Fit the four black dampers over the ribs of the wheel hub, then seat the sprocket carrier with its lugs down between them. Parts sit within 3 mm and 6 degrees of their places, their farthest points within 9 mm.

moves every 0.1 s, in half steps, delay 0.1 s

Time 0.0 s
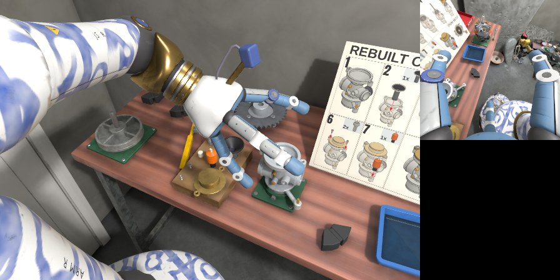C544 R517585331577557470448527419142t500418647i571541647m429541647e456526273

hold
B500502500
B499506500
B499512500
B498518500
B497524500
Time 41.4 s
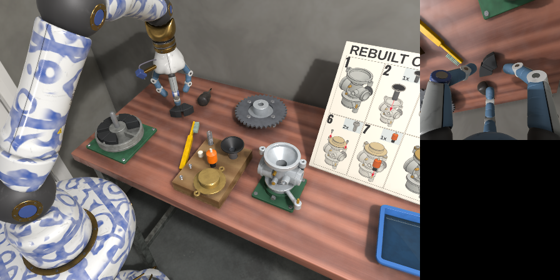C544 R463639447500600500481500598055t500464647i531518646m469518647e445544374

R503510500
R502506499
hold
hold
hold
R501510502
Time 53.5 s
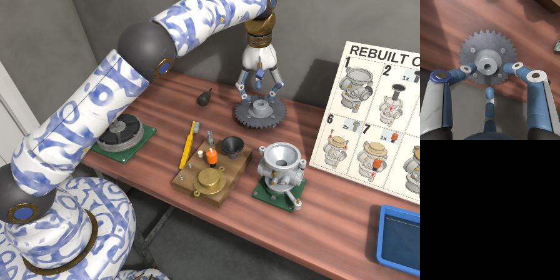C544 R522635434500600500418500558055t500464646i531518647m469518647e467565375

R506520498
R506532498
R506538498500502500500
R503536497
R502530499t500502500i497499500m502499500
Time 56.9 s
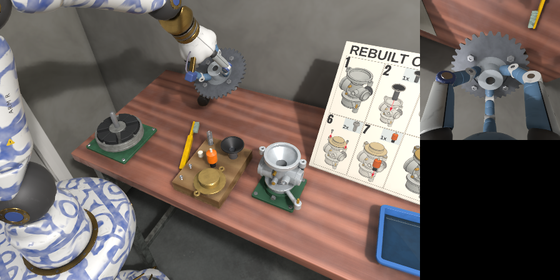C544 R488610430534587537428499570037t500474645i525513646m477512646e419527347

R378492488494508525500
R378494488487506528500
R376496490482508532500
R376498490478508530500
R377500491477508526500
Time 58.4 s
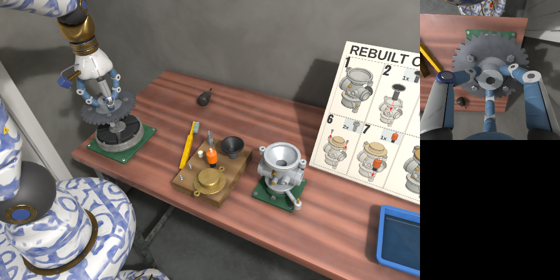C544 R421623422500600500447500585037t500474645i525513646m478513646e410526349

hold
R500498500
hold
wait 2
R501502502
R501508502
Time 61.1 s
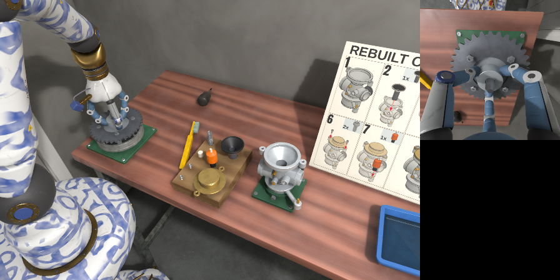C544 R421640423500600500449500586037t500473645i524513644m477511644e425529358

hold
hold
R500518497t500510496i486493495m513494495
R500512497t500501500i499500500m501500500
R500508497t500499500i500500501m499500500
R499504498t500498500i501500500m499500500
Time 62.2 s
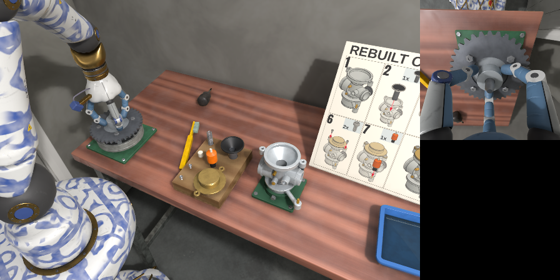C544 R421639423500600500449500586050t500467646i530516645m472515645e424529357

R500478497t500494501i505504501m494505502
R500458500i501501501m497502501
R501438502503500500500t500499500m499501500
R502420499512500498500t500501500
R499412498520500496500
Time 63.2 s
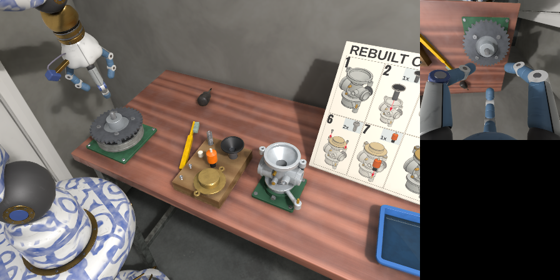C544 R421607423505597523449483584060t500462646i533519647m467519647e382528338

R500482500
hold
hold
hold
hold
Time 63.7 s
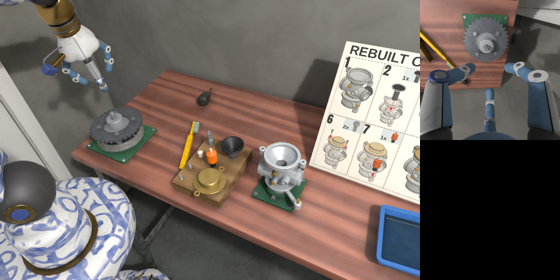C544 R421605423505597523449482584060t500462646i533519647m467519647e381528337

hold
hold
hold
hold
hold
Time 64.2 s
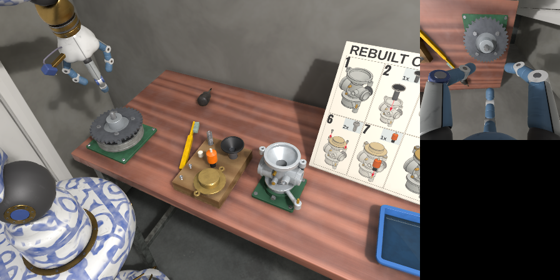C544 R421605423505597523449482584060t500462646i533519647m467519647e381528337

done
